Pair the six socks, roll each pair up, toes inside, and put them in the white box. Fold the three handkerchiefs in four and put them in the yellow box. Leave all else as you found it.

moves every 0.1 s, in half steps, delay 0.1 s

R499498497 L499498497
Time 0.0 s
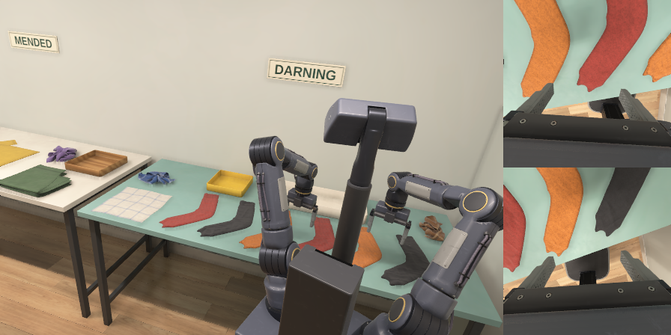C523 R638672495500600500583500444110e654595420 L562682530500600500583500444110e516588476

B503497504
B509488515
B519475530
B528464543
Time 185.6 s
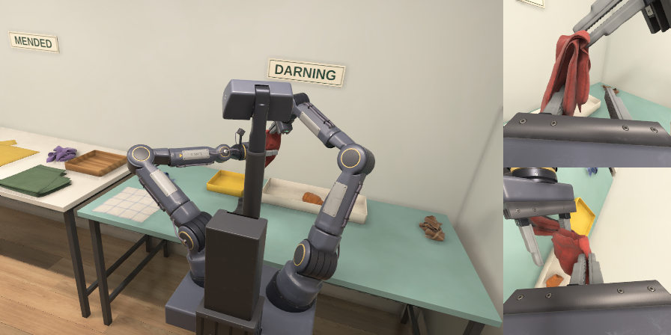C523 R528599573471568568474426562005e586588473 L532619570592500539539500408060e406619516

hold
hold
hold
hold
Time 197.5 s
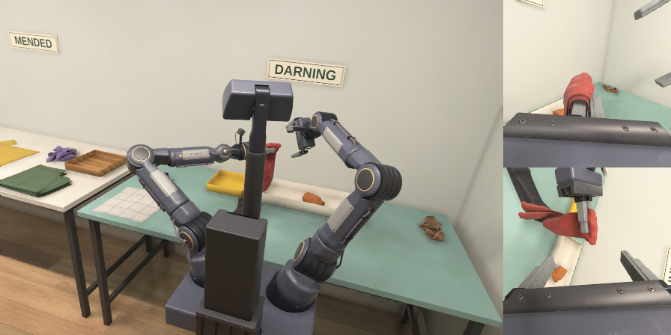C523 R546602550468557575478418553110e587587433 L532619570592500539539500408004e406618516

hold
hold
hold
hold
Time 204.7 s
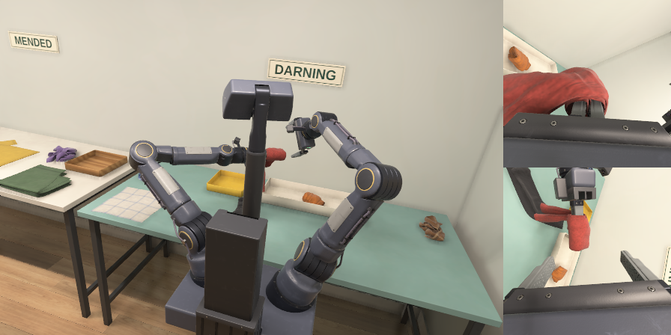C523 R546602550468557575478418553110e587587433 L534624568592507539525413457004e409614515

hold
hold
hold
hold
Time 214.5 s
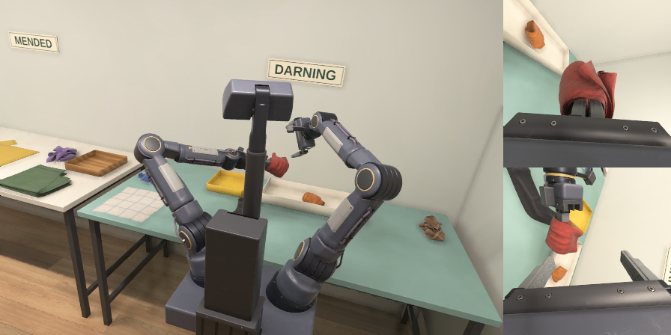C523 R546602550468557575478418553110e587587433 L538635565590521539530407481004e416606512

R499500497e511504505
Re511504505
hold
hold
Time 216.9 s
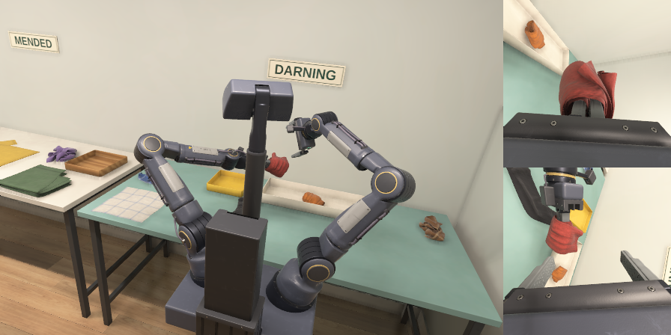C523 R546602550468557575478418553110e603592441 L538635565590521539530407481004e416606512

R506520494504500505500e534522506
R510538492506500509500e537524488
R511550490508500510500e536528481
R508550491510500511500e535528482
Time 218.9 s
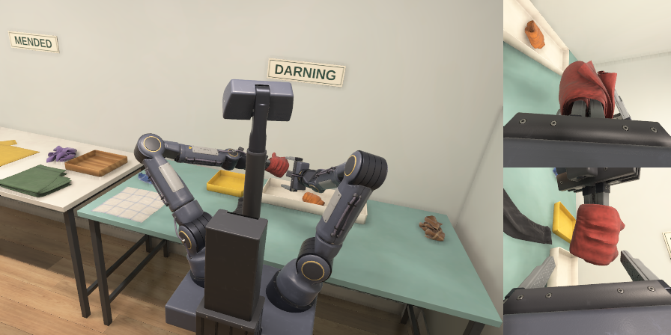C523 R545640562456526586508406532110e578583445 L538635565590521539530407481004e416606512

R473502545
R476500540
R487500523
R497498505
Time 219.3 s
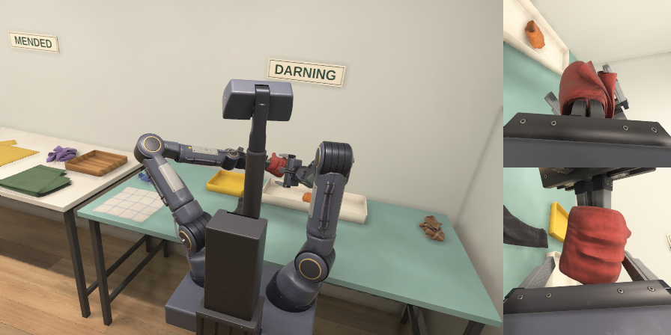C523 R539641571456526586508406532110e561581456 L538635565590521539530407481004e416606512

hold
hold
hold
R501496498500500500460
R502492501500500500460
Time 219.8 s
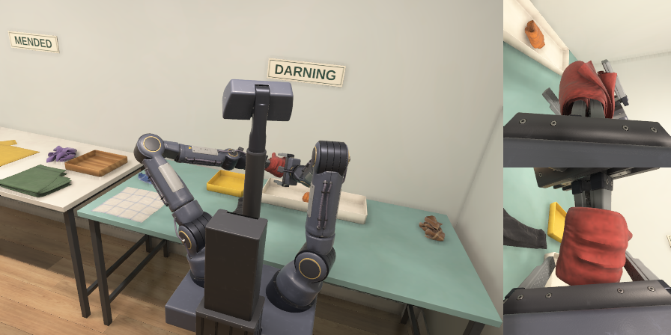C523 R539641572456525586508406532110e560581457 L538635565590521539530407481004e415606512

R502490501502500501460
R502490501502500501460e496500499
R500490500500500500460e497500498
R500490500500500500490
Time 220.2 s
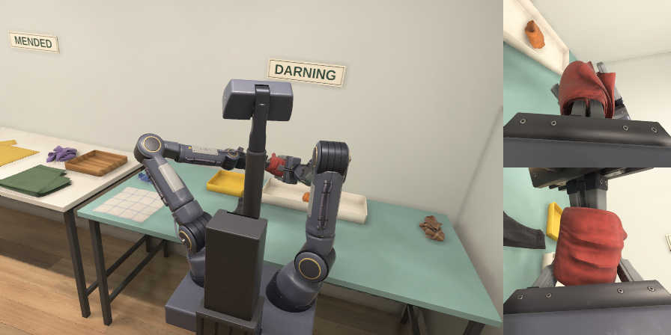C523 R539640573456525586508405532074e560581457 L538635565590521539530407481004e415606512

R501494498500500500490
R502498497500500500490
R502498497500500500490
R501498498500500500490
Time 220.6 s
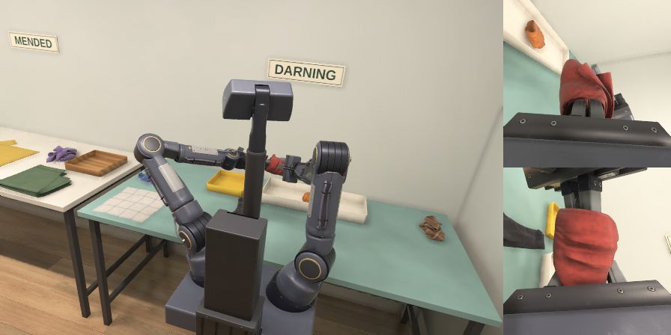C523 R539638573456525586508406532049e561581456 L538635565590521539530407481004e415606512

R501498498500500500490
R499500497500500500490
R501500496500500500490
R499500497501500498490
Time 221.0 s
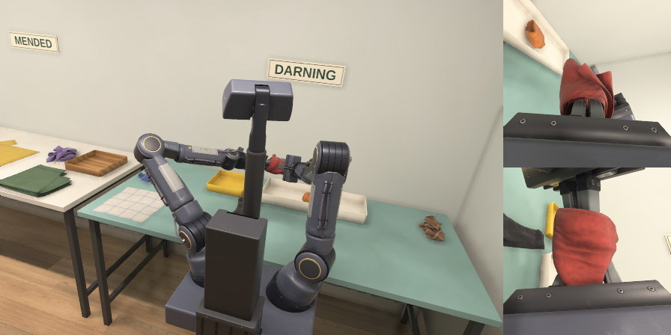C523 R539638573456525586508406532040e561581456 L538635565590521539530407481004e416606512

R499500497501500498490
R499500497500500500490
hold
hold
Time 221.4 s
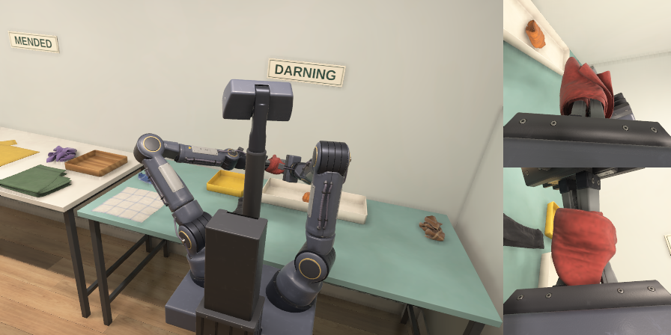C523 R539638573457525587508405532032e561581456 L538635565590521539530407481004e415606512

hold
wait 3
R496500495500498500497
hold
hold
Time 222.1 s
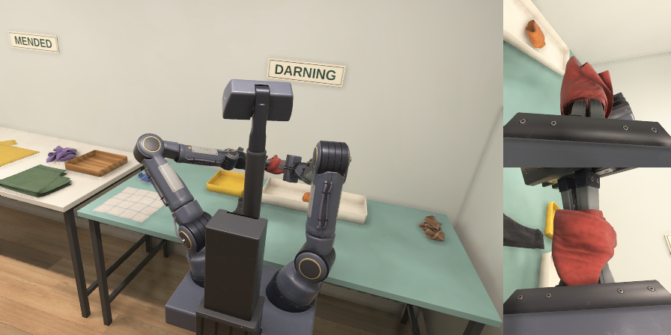C523 R540638573457525587509406532026e561581457 L538635565590521539530407481004e415606512

R496500495501500498497
hold
hold
hold
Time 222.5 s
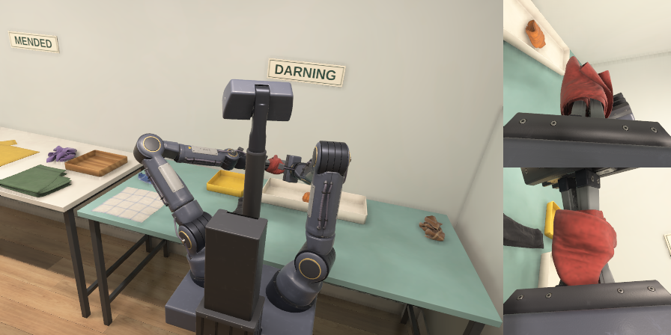C523 R540638573457525587508405531026e561581456 L538635565590521539531407481004e415606512

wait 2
L503496499501500498510
L503496499501500498508
hold
R498500496500498500497
R496498495500498500497
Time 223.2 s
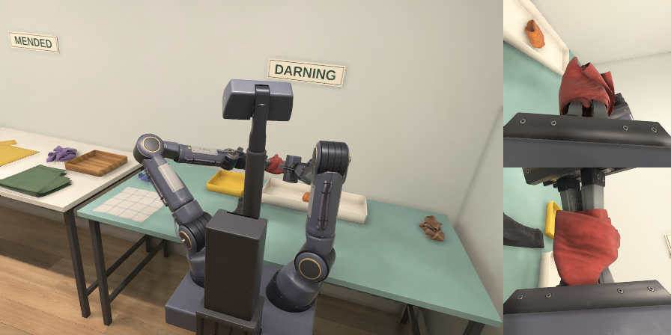C523 R540638573457525587508405531025e561581456 L538635565590521539530407481011e415606512

hold
R495498497500500500497
R495498497500498500497
R496498495500498500497
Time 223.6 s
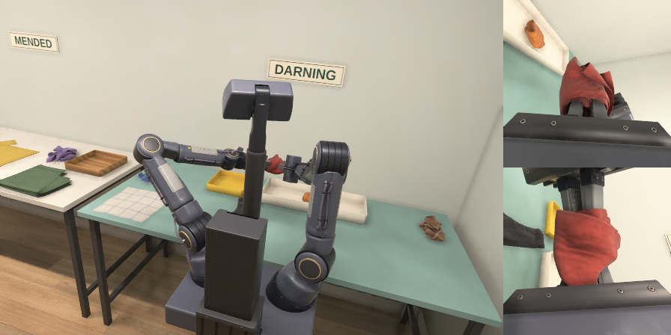C523 R540639573457525587509406532023e561581456 L538635565590521539530407481010e415606512

R496498495500498500497
R496498495500500500497
R495498497501500498497
hold
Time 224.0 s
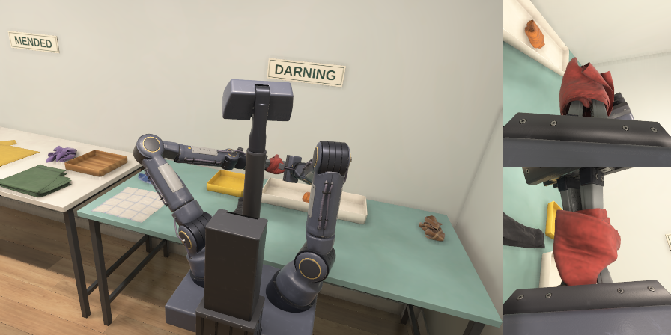C523 R540639573457526587508406532022e561581456 L538635565590521539530407481010e415606512

R496498495502498501497
hold
R496498495500498500497
R495498497
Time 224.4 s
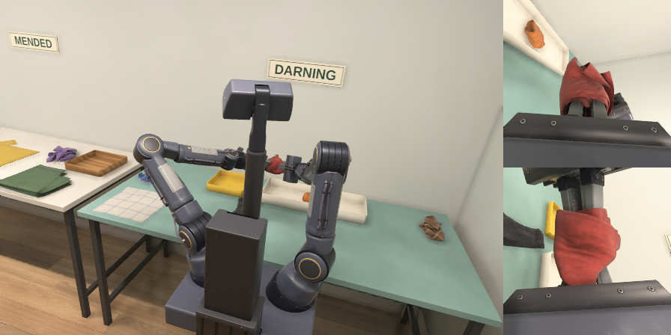C523 R540639573457525587509406532021e561581457 L538635565590521538530407481010e415606512

R495498497500498500497
hold
R496498495501500498497
hold
hold
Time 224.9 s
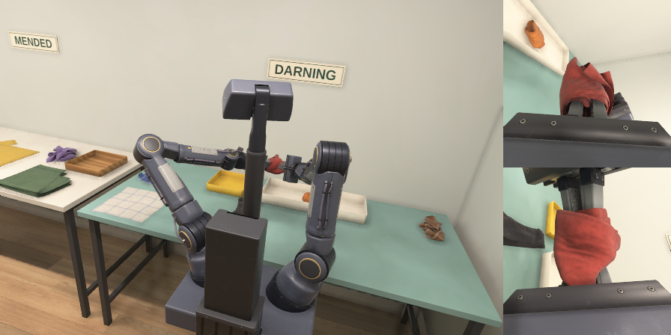C523 R540639573457526587508406532021e561581456 L538635565590521539530407481010e415606512

R497498498502498501500
R501498498
R503500499500498500497
R503500499500498500497
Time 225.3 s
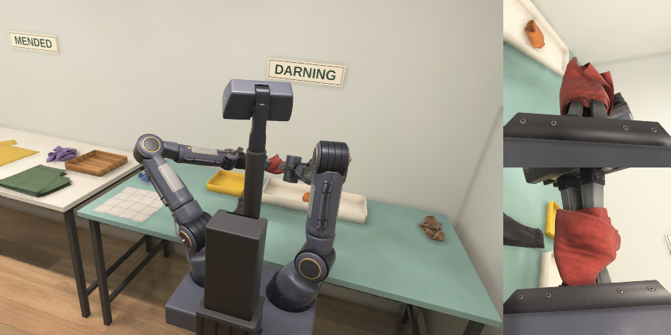C523 R540639574457525587508405532020e561581457 L538635565590521539530407481010e415606512

R504500501500500500497
R507500500500500500497
R509500501500500500497
R513500502500500500497
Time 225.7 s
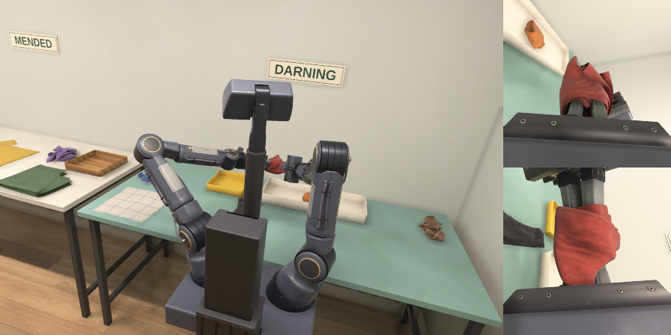C523 R541639574457525586508406532018e561581458 L538635565590521539530407481010e415606512

R515502503500500500497
R515502503500500500497
R514502504500500500497
R512502503502500501497
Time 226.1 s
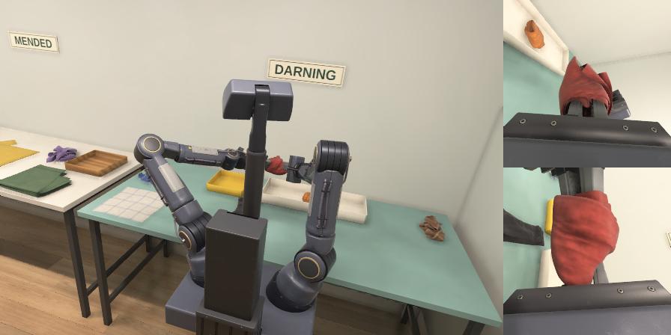C523 R544639575456526586508406532014e562582459 L538635565590521539530407481011e415606512

R514502504502500501497
R512500503500500500497
hold
R504500498500500500497
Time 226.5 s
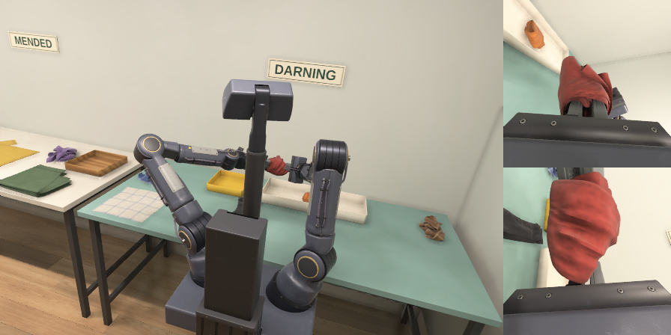C523 R546640576456525586508406532007e561582461 L538635565590521539530407481011e415606512

hold
hold
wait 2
R499498497501500498507
hold
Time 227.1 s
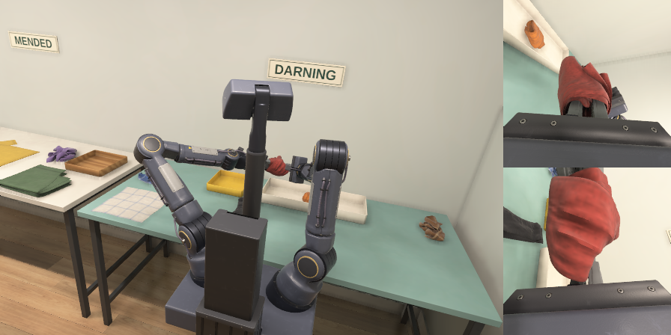C523 R546640576456525586508406532004e561582461 L538635565590521539530407481011e415606512

hold
L501498498502500501503
L501498498502500501497
hold
hold
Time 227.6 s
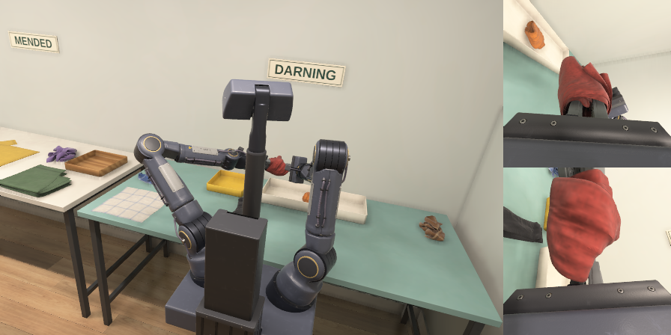C523 R546640576456525586508405531004e561582461 L538635565590521539530407480011e416606512

hold
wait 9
R504500498
R507500500
R509500501
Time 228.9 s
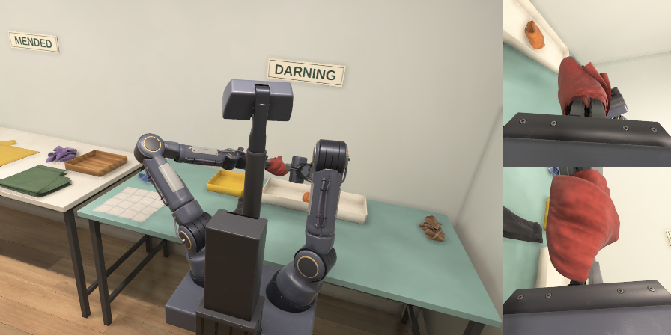C523 R547640576456525586508405531004e561582461 L538635565590521539530407480007e416606512

R509500501
R509500501
R509500501
R508500503
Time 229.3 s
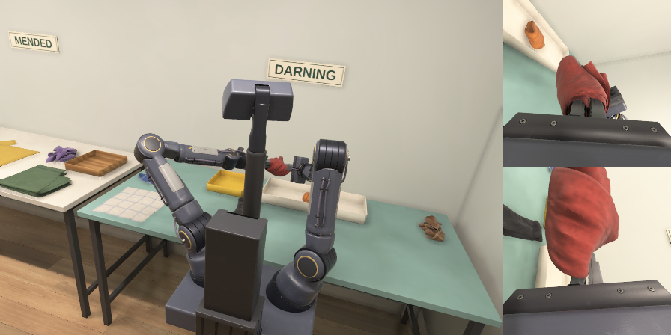C523 R548641577456525586508405531004e562582462 L538635565590521539530407480007e416606512

R506500502
R506500499
hold
hold
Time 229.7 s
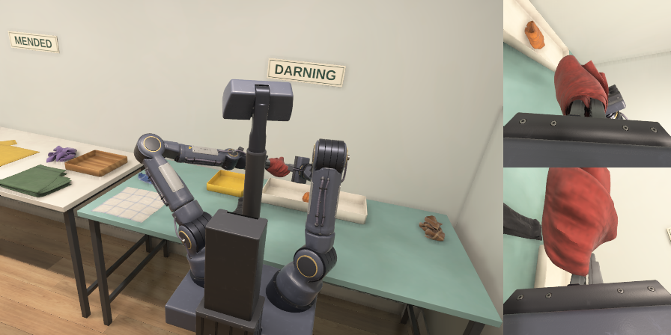C523 R549641578456525586508405531004e562582463 L538635565590521539530407480007e416606512

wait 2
R498490499e495500497
R495482497499502502500e497498491
R492480497e502498487
R492480497
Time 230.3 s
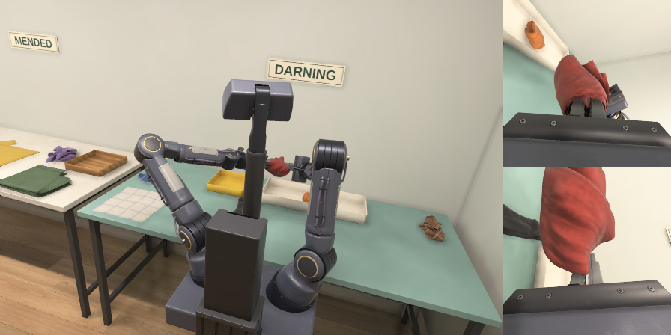C523 R549639578457525586508406532004e561582462 L538635565590521539530407480007e416606512

R491480499
R490480501
R489486502494498498500
R492494502486496496500
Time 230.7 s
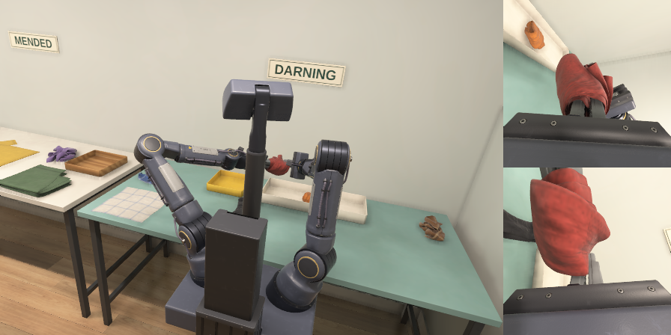C523 R547636578457525587508406532004e562582460 L538635565590521539530407480007e416606512

R493498500481496492500
R496500499479496491500
R494502501478494490500
R494502501476494489500
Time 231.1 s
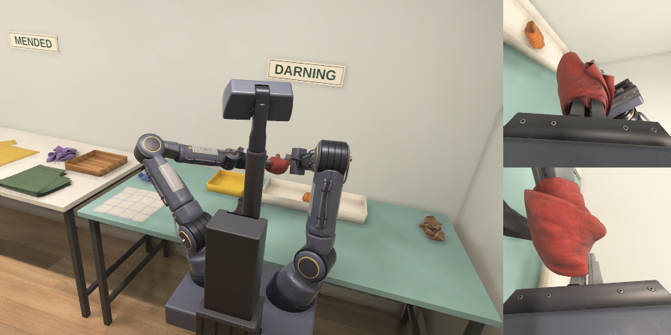C523 R546635579456537582503410543004e561582459 L538635565590521539530407480007e416606512

R496504499476496489500
R496502499477496492500
R496502499477494492500
R498504499478494490500
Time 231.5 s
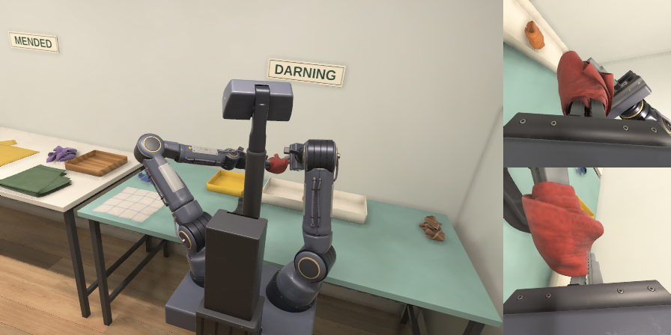C523 R544636579456554572495418558004e553583463 L538635565590521539530407480007e416606512

R497504498478494490500
R498504496476496489500
R499506497475496491500
R498506496477494492500
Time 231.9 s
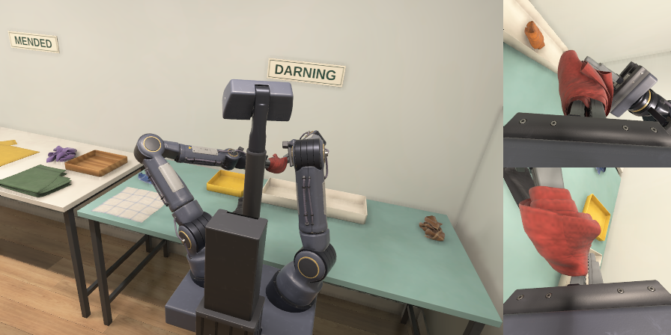C523 R544637579458568560487430570004e546585469 L538635566590521539530407480007e416606512

R498506496478494490500
R499506494478494490500
R501508496478494490500
R501508496477494492500
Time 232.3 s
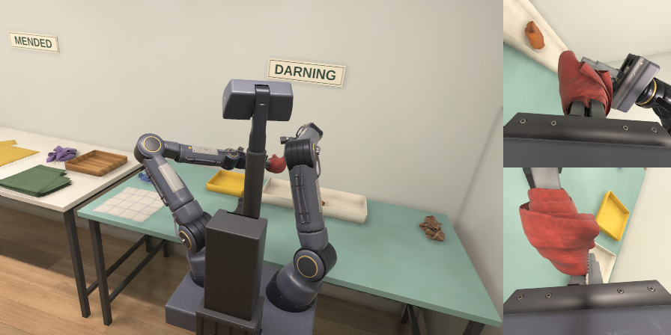C523 R543638579462580546479444580004e543588477 L538635566590521539530407480006e416606512

R498508496477494492500
R499508494478494490500
R501508496476496489500
R501508496478496490500
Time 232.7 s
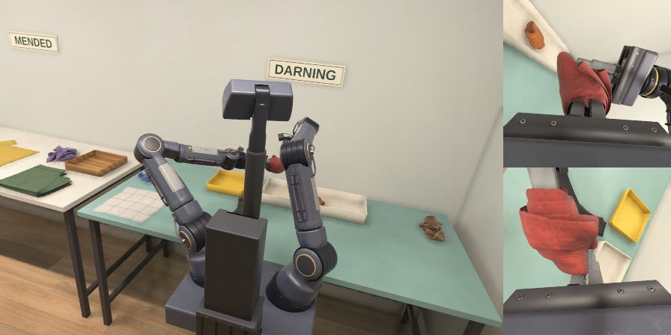C523 R543641578466589531472459587004e541592485 L538635566590521539530407480006e416606512

R501506496486496496500
R501500496496498499500
R502498497
R501498498
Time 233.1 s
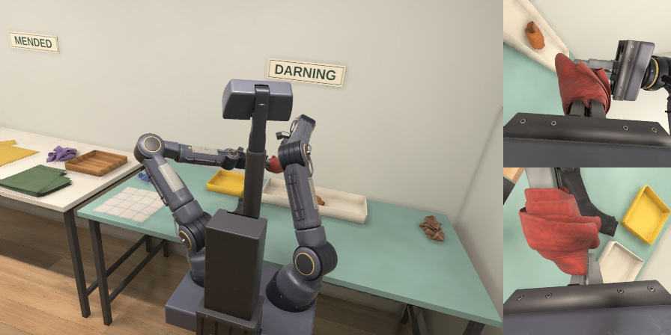C523 R543642578469593520469470590004e540595491 L538635566590521539530407480006e416606512

hold
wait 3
R501498498500500500510
hold
hold
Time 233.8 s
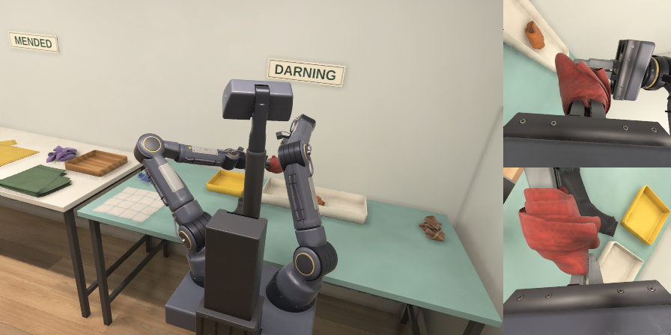C523 R543642578469593521469470590005e541595491 L538635566590521539530407480006e416606512

hold
hold
R504500498
R506500499
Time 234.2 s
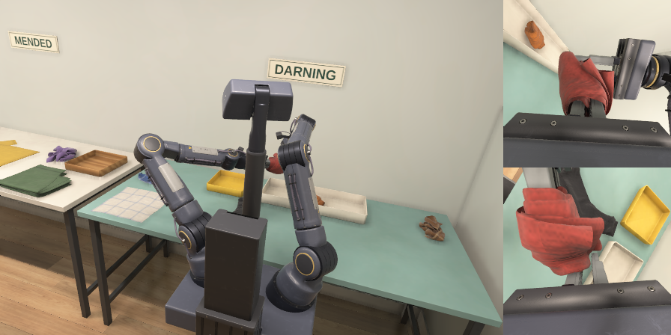C523 R543642578469593520469470590014e541595491 L538635565590521539530407480007e416606512

R512502500
R518502505
R523504505
R523504505
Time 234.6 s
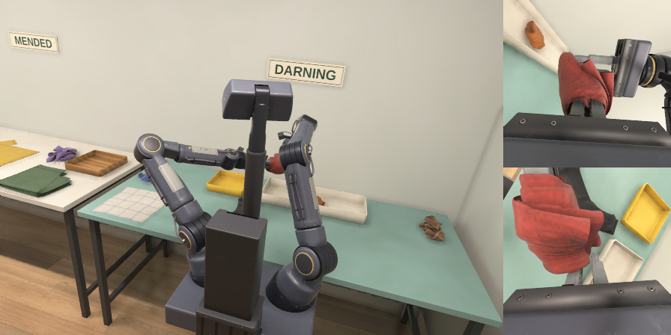C523 R546642579469593520469470590014e542596492 L538635565590521539530407480007e415606512

R517502504
hold
hold
hold
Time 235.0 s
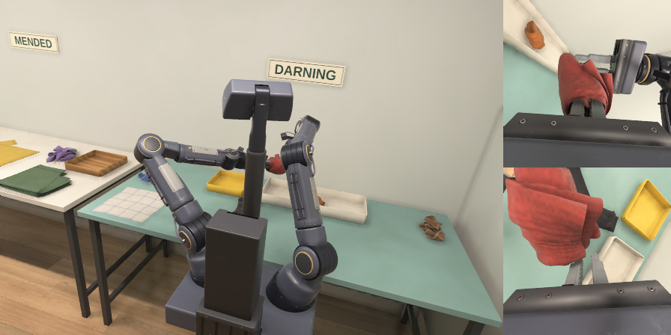C523 R548643580469593520469470590014e543596494 L538635565590521539530407480007e415606512

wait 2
R504502491500500500540
R505504484500500500540
R507506483500500500540
R507506483500500500540
